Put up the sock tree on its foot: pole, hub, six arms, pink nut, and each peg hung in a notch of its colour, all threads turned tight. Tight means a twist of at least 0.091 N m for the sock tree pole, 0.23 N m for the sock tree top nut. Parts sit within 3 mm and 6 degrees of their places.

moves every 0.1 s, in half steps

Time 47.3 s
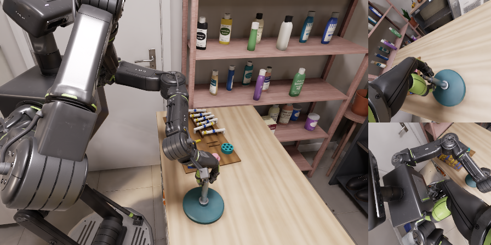C536 R441556385418556512551560561049t515515624i521579625m504579625r488580622l473582610e455560305 L523653378501600499416501445019t515470624i523436625m507437626r490460566l479461559e494596441

Lt500496500m500506500
L498498502500506500500t500501500i500505500m500503500
L498498502500528500500t500498499i500501500
L498498502500554500500t501491498i499503499m499504498r500500499l500500499e513506546
L498498502500578500500t501485496i499505498m499507497r500500497l500500497
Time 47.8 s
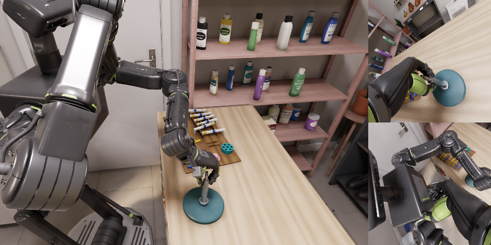C536 R441556384418556512551560561049t515515624i521579625m504579625r488580622l473582610e455561305 L523653378501600499406501465015t515470624i524439626m507440626r490460566l479461559e495596447

L500498500500588498500t501487497m499506497l501500497
L500498502500568498500m500506497r500500497
L500498502500544498500t500487496i499505498m500506497r500500497l501499498
L500498500500534498500t500485495i499506498m500507497l501500498
L500498500500532500500t500484495r500500497l500500498
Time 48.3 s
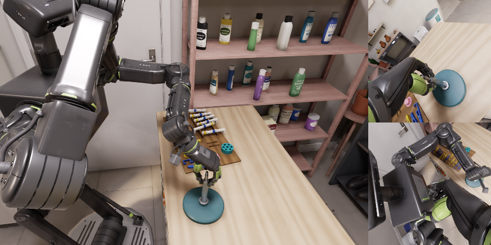C536 R441556385418556512551560561049t515515624i521579625m504579625r488580622l473582610e455561305 L523653378502600499403502522013t516469624i523440625m506441625r490460561l479460555e498596461

L500498502500532500500i499506498r500500497l500500498
L500498502500532500500t500484495l500500498e501492526
L500498502500532500500r500499497l500499498
L500498500500532500500
L502498502500530498500
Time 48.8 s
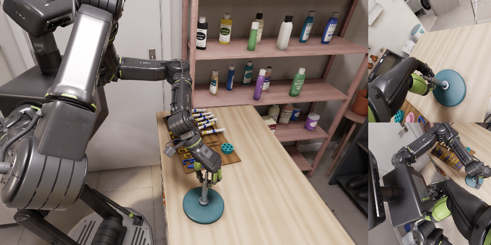C536 R441556385418556512551560561049t515515624i521579625m504579625r488580622l473582610e455561305 L523653378502600500414502551013t516469624i523441625m506441625r490459558l479460552e498594468

L502498502498530500500r500499499l500499499
L502498500500532500500
L502498500500534500500e499492516
L502498500500548500500t499484495r499499499
L502498500500562500500
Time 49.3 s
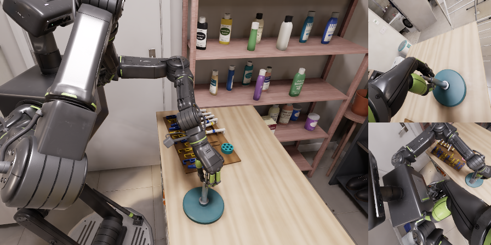C536 R441556385418556512551560561049t515515624i521579625m504579625r488580622l473582610e455561305 L523653378502600500438501578013t515469624i523441625m506441625r490458557l478459551e498593473

L502498500500568500500
L502498502500568500500
L502498502500566500500
L500500500500568500500e501526475
L500498500500572502500
